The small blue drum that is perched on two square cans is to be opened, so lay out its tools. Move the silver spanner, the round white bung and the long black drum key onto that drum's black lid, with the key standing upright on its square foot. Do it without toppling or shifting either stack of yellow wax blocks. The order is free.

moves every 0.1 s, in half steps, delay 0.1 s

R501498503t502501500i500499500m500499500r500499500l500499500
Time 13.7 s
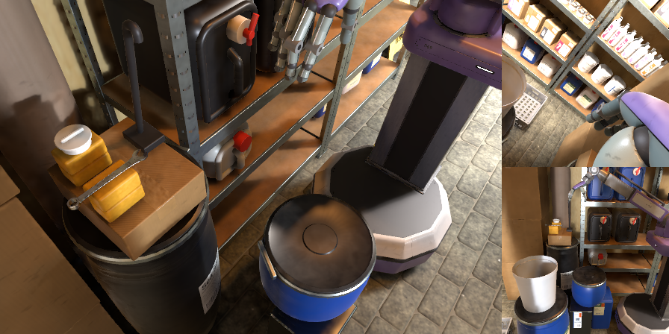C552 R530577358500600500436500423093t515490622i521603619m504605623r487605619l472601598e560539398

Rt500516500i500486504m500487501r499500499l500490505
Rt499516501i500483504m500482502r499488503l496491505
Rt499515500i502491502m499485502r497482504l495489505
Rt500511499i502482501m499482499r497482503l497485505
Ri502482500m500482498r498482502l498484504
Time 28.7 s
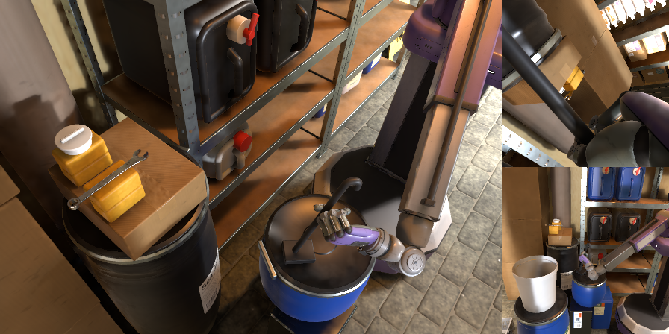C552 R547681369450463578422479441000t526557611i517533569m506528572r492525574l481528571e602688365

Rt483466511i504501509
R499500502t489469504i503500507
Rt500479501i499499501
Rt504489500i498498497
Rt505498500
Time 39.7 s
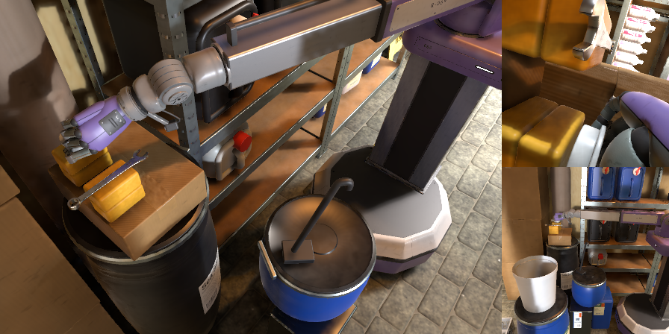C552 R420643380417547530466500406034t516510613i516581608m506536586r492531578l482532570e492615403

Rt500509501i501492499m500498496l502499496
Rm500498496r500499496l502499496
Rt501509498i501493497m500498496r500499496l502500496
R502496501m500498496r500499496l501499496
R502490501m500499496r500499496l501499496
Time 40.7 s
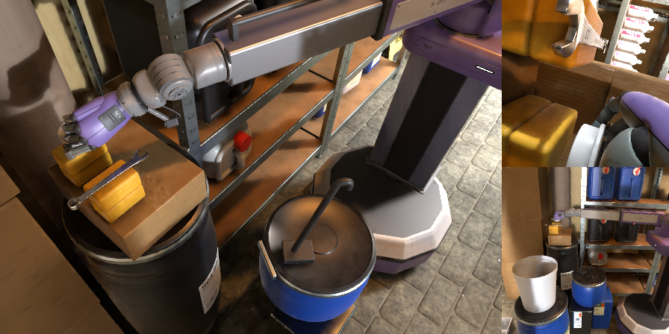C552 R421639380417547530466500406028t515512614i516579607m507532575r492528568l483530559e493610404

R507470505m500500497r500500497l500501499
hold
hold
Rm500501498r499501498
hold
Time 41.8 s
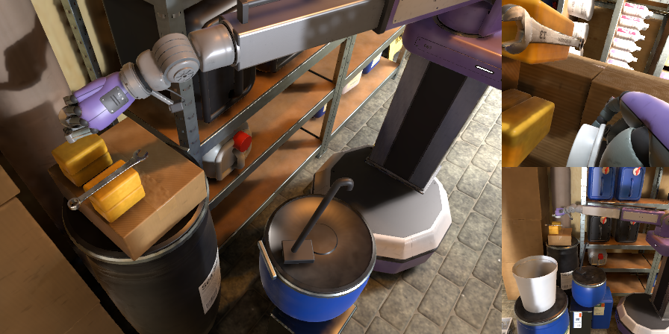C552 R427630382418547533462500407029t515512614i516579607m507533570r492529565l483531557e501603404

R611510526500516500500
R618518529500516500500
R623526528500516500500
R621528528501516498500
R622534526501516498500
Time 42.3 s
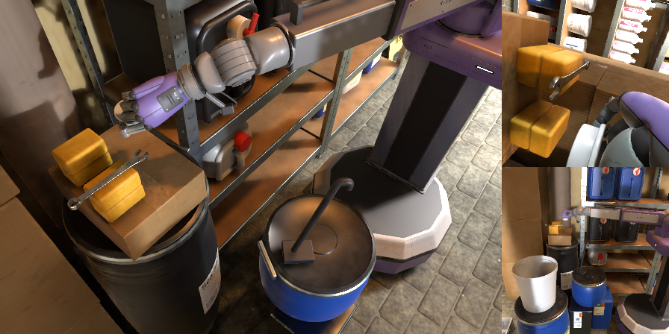C552 R454634388422547542452499412029t515512614i516579607m507533570r492529565l483531557e529607406

R618538524501516498500t502508499i500494499r500500498
R617546522500516500500
R616552519500514500500
R612560517500514500500
R611566515501512498500
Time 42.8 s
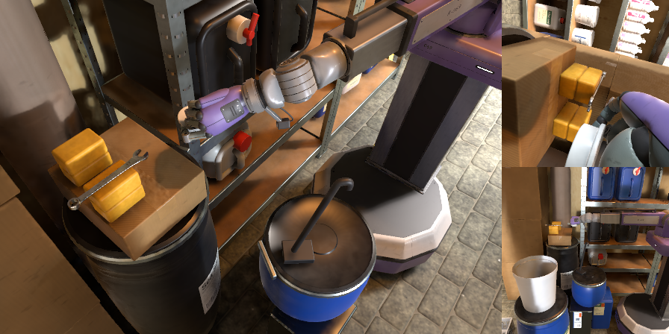C552 R482644393428547551442499419029t517512614i516579607m507533570r492529564l483531557e554616407

R606570512501510498500
R604574512501510498500
R601580508501508498500
R600584506501508498500
R596586504t499508499
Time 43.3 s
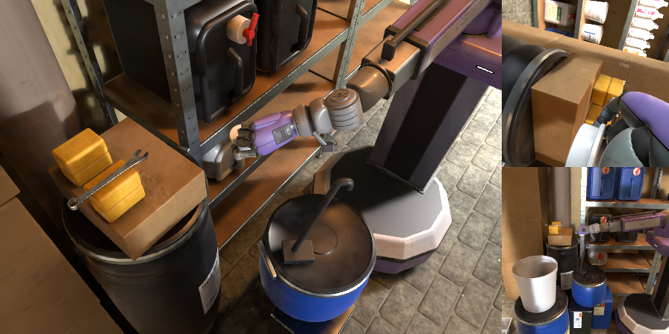C552 R507662395432547556436499423029t517512614i516579607m507533570r492529564l483531557e576631407

R592586504501504498500
R590590504
R588592503
R584594501
R582594500
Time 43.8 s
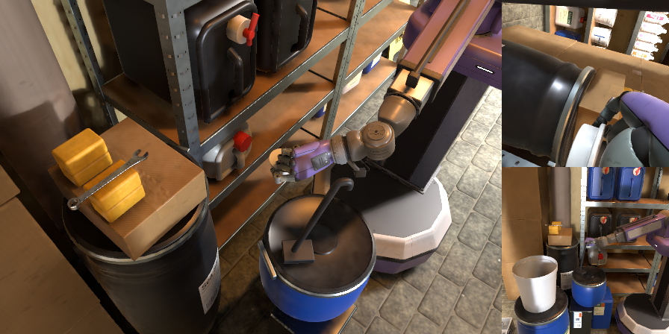C552 R529683396433546558435500424029t516512614i516579607m507533570r492529564l483531557e594648408

R582596500498500499500
R582598502499498497500
R580600501499496497500
R575602502501496498500
R567598500501496498500
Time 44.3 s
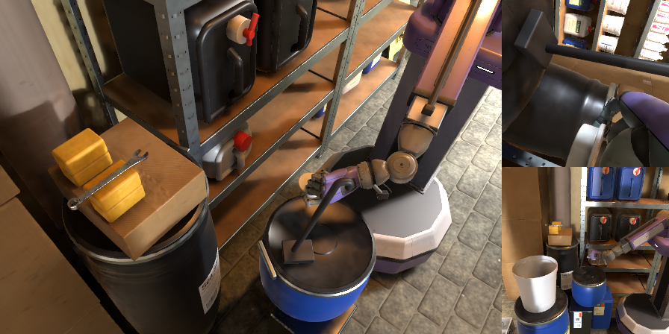C552 R548706396432546556436499423029t516512614i516579607m507533570r492529564l483531557e610667408

R556594502499496497500
R541584500499496497500
R525572502
R513554501
R504538502
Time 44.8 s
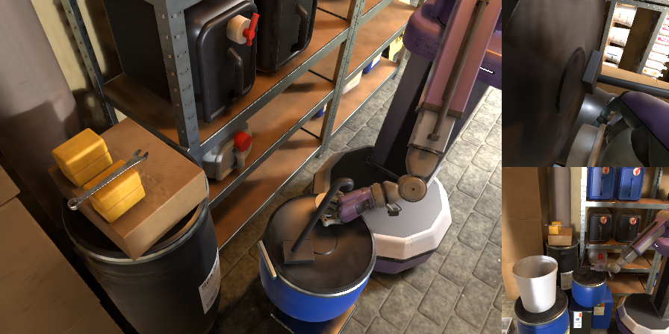C552 R559727396430546554439500421029t516512614i516579607m507533570r492529564l483531557e617684408

R500524500
R499516502
R499510502
hold
hold
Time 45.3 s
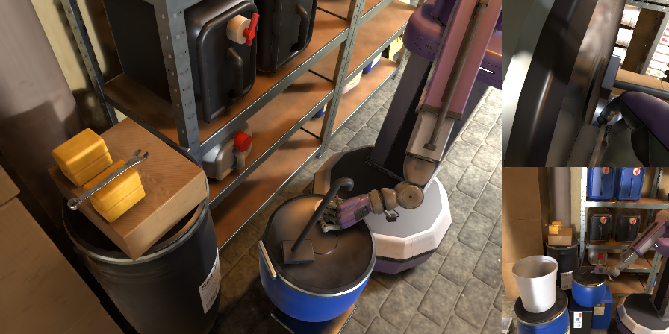C552 R559732396430547554438500421029t515512614i516579607m507533570r492529564l483531557e616688408

hold
hold
hold
R497500501
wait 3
Rt501504500i501497500r500500499
R499498502t499500500i500499500r500500501
R499496502t500499501i500501501r499500500
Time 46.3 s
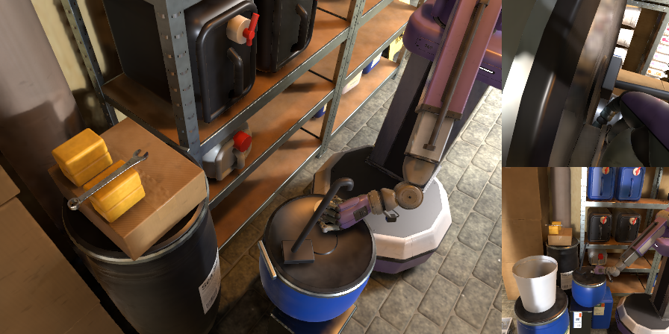C552 R559732396431547554438500421029t515512614i516579608m507533570r492529564l483531557e616687408

R500494500t500499502i499501502r500500499
R500494500t500499503i499501503r500500499
R500494500t500499503i499501503
R502492501t500497507i500505508m500500501r500500501l500500501
R503490499t500493506i500509511m500501508r500500503l499501504
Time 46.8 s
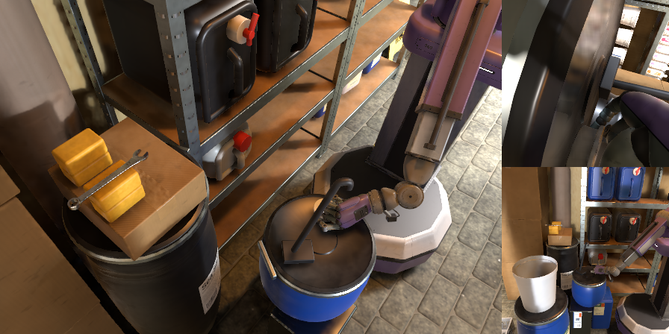C552 R559731395430547554438500421033t515509617i515581611m507533570r492529565l483531557e616686408

R506488496t498490504i500513509m500502509r499502509l500500508
R507484494t500488501i501512503m500502509l500501510
R512476492t503489500i500510499m500502508l500500506
R515470489t504493500m500502507r500501504
R520462484t500498499i500503499m500501506r500501503l500501502
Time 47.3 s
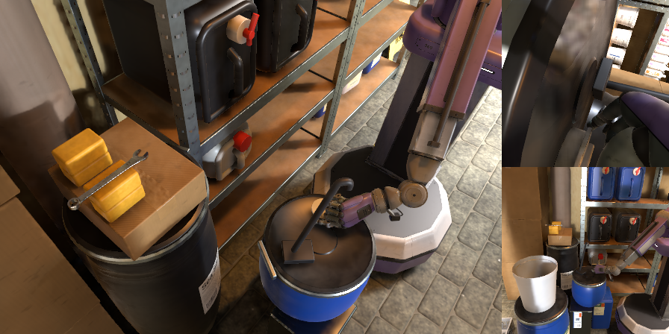C552 R561727394430547554438500421057t516495622i515598620m507535582r491531574l482532566e618682407

R522458483l500501502
R522458483r500500502l500501504
R518466488t499500500r500500501
R510478491l500500502
Rl500500501
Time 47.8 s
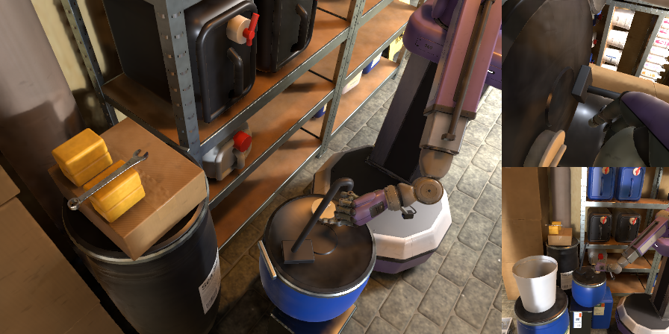C552 R566719390430547554438500421059t515494622i515600620m507536587r491531578l482532570e622675404

hold
hold
R506484496t500502500i500499500
R510464491t500506500i500495501
R499442491494502499500t500509500i500492502
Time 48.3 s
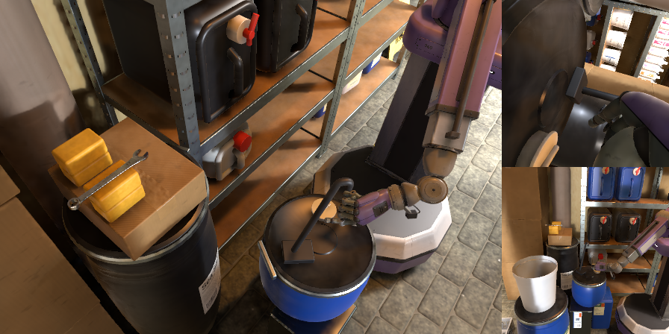C552 R567715389431547555438500421056t515496622i515598620m507536587r491531578l482532570e623673403

R477428497487506501500t500509498i500492502
R449418508478512501500t500511491i500492496
R428414517472516503500t500511487i500491490
R412412523466518503500t500509488i500490485
R406414527464518502500t501509492i501490487
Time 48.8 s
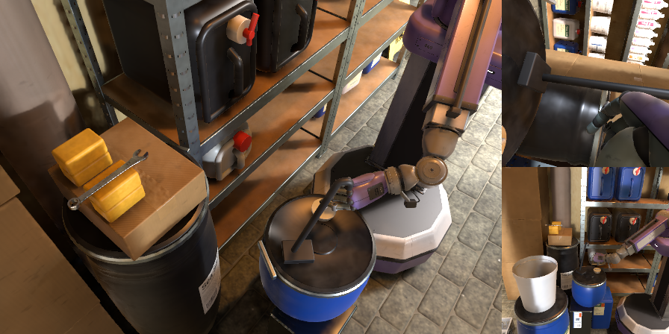C552 R555697391435556552431486429032t515513610i515584613m507536587r491531578l482532570e614656406

R402418530462518501500t501509494i501490492
R402420532461520501500t502510496i502489497
R402424530461520501500t500501499i500500499
R403428528461518499500t500505498i500496498m500500497r500499497l501500499
R405430525461518499500t500501499i500498500m500501500r500500499l500500501
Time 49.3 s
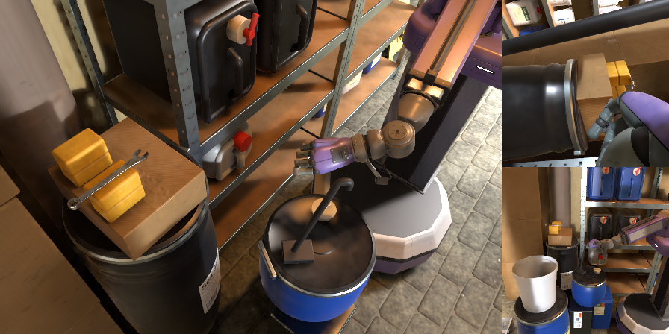C552 R533679397444572541421468449018t517522605i517574605m507536586r491531578l482532570e596640412

R407430519460518496500t501503499i501495500r499500500
R407430515460518496500t501500500i500499500r500500501
R407432510460518496500t500503499i500497499m500499499r500499498l501500499
R409434505461518494500t500502500i500499500m499500500r501500500l501500501
R411434499462518492500t499501500i500498500r500500499l501500500
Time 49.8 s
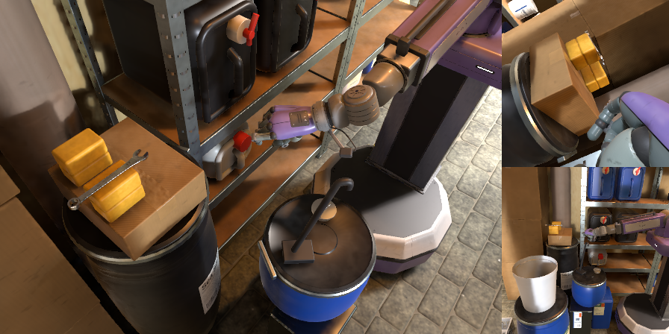C552 R511664400453585524413459474012t517526604i517569605m506536586r491531578l482532570e576626416

R412432493462518492500t500500501i500500501m500500501r500501500l500500501
R413434489462518492500
R414434483460518492500
R414436478461518490500
R417436471463518489500
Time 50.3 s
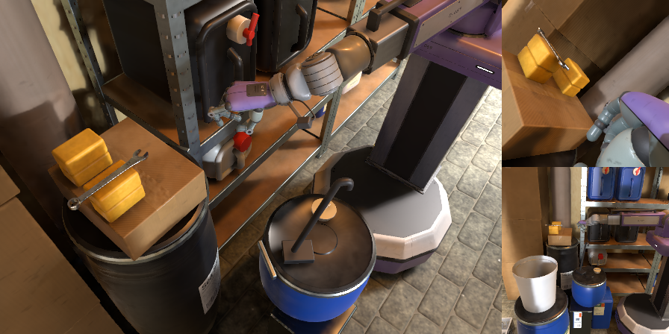C552 R491649395462592502408462500012t517526605i517569606m507536587r491532578l482532570e555611414

R416436466463520489500
R420438459464520487500r500499500
R419440455464520487500
R420440448464520487500
R419442446464520487500
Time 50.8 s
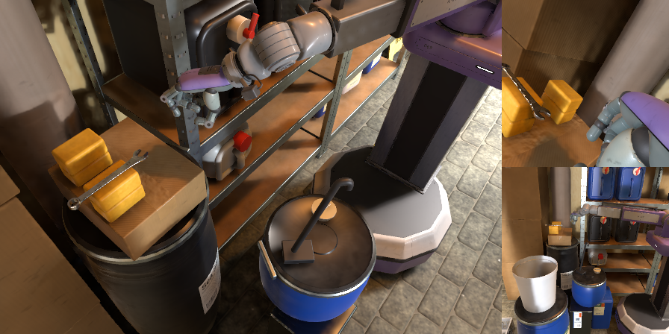C552 R471634384471594480406476525012t517526605i517569606m507536587r491531578l482532570e533596406

R415442440465520485500
R410450436465522485500
R411464434470520485500
R416482436473518486500
R437512449482512492500
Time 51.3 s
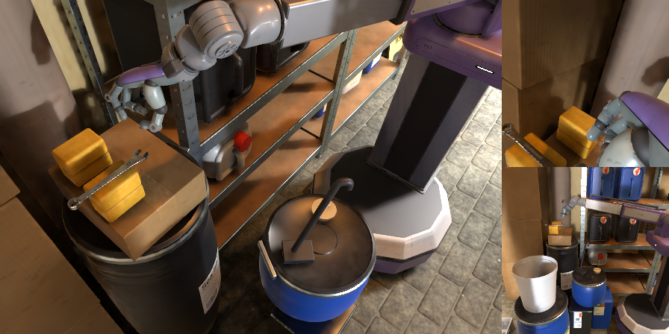C552 R451625368477589460410497544012t517526605i517569606m507536587r491531578l482532570e509585393

R460538466
R482548481
R493540491
R499524497
hold
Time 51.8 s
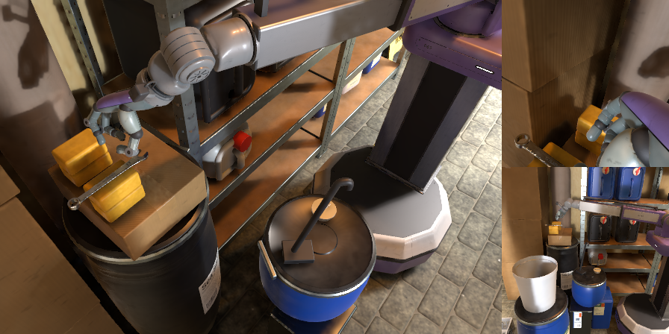C552 R445633363477587457412500547012t517526605i517569606m507536587r491531578l482532570e503593388

hold
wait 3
R504496502
hold
hold
hold
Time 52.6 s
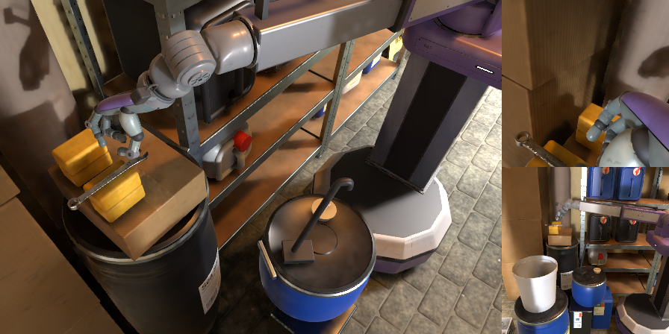C552 R445633363477587457412500547012t517526605i517569606m507536587r491531578l482532570e503593388

R499514497
R497532492
R495550487
R496554490
R497546492
R497536497
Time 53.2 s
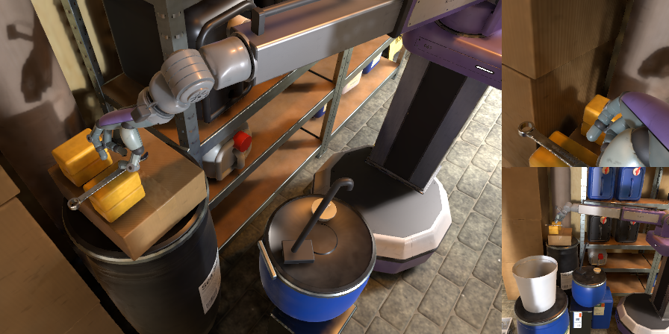C552 R444643361477587457411500547012t517526605i517569606m507536587r491531578l482532570e502602386

R499520497
R500514500
R502506501
hold
hold
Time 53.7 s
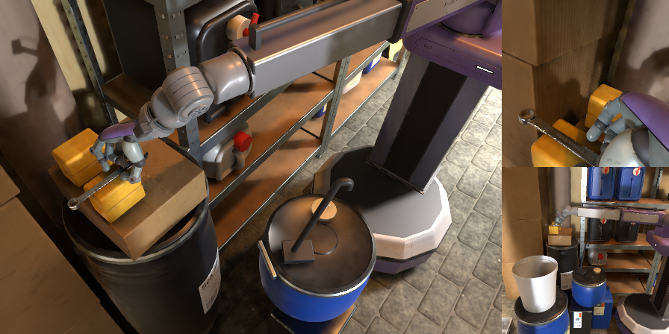C552 R444647360477587457412500547011t517526605i518569605m507536587r491531578l482532570e502605386

Rt500502499i500498500
Rt500505500i500495500
hold
Rt500504500i500495500
Ri501495500
Ri501495499
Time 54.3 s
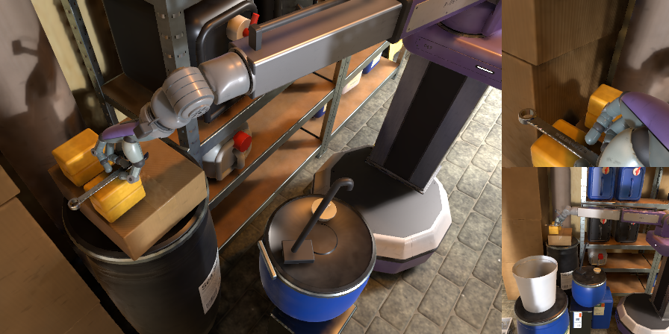C552 R444648360477587457412500547003t518531604i518563605m507536587r491531578l482532570e502605386

Rt500502500i501495499
Rt500503500i501495499
Rt500504500i501495499
Rt500504500i501495499
Rt500500499i500499499
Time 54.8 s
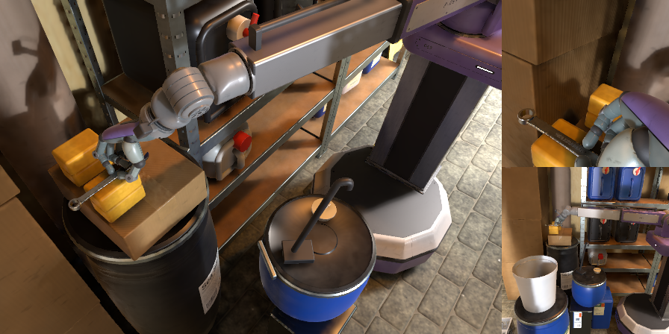C552 R444647360477587457412500547000t518534605i520557604m507536587r491531578l482532570e502605386

Rt500503497i500497497m500499497r500500497l501500498
Ri500496497m500498496r500499496l502499496
Rt500504499m500498496r500499496
Rt500502499i501496498m500498496r500499496l502499496
Rm500499496r500499496l501500497
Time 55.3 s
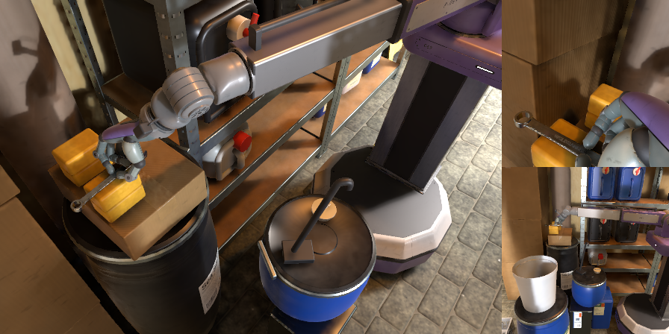C552 R444648360477587457412500547000t518535604i519557604m507534582r492530574l483531566e502605386

Rr500499496
R501492503m500500497r500500496
R501484503
R501478503
R503474503
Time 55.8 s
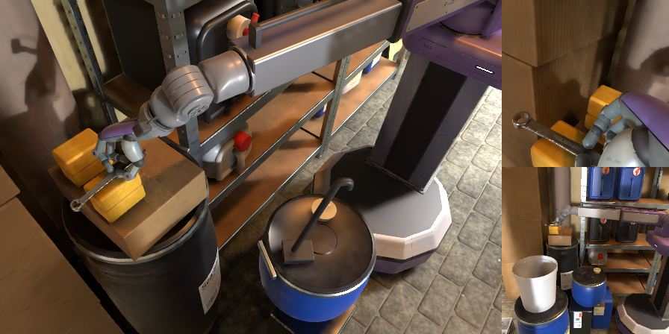C552 R444646360477587457412500547000t518535604i519557604m507534578r492530571l483531563e502604386

R505470504
R507464505
R508458506
R508458506
R506472502t499502498m500500499r500500498
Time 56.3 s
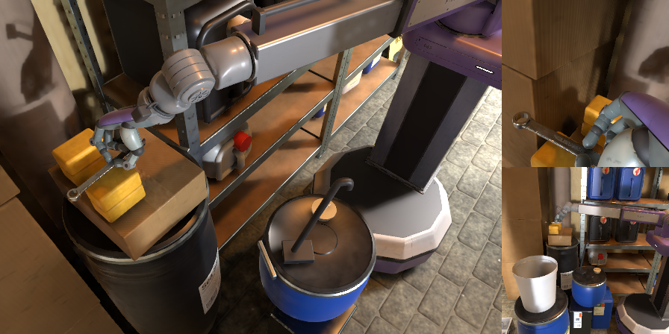C552 R445638361477587457412500547000t518535604i519557604m507534578r492530571l483531563e503597386

R504486502m500500498r500500497l501500499
Rt500503498i501495498m500499497r500500496
Ri501495497m500499497r500499496l501500498
Rt500503497m500499497r500499496l501500498
R504494500r500500496
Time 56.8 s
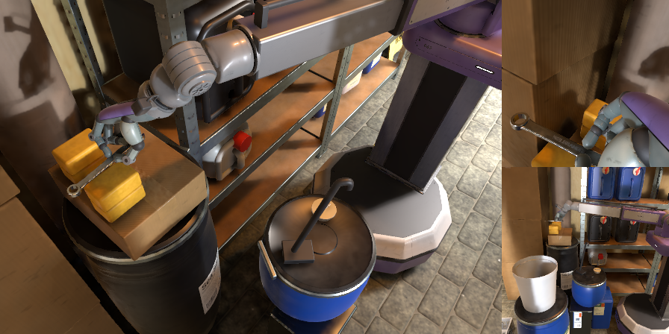C552 R445636361477587457412500547000t518535605i520557604m507533575r492529568l483531560e503595386

R514490497i500495497m500500498
R531494489500502500500
R549506482500504500500
R566526474500506500500
R580540467500508500500
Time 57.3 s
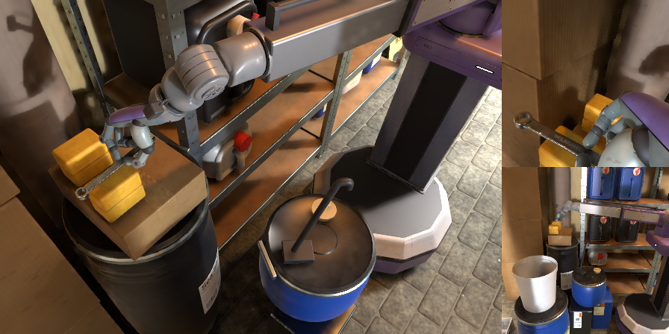C552 R453638357476587458413500548000t518536605i519558604m507533573r492529566l483531559e511597383

R591548465500510500500
R600554460501510498500
R602558461501510498500
R601560458501510498500
R601562458500510500500t499502497
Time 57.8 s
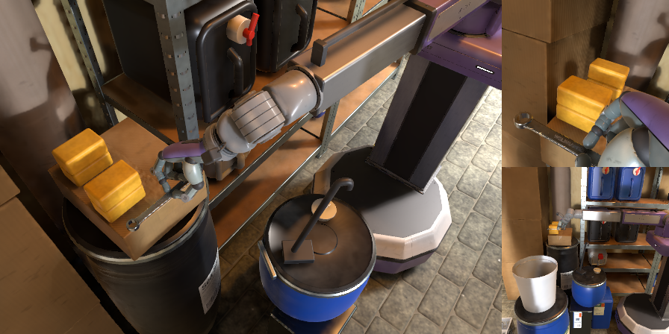C552 R476651348473588460417500556000t518536605i519558604m507533573r492529566l483531559e532608373

R601560458500508500500
R602562461500508500500i501495498
R602562461501508498500i501495497
R600562464501508498500m500500501r499500499
R602564465
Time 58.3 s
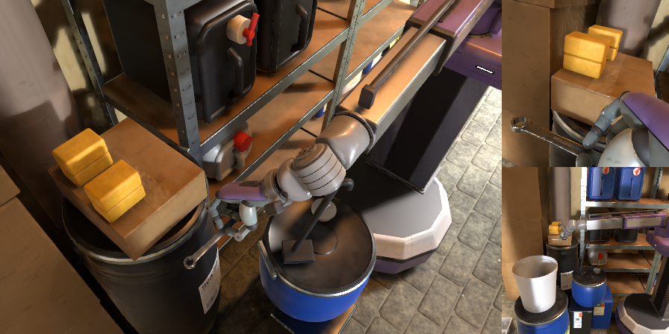C552 R499666338470588462421500561000t518536604i519558604m507533573r492529566l483531559e553621362

R601564472500504500500
R600566475501504498500m500500499r500500498
R600566480499504497500
R602570485
R602570496500502500500
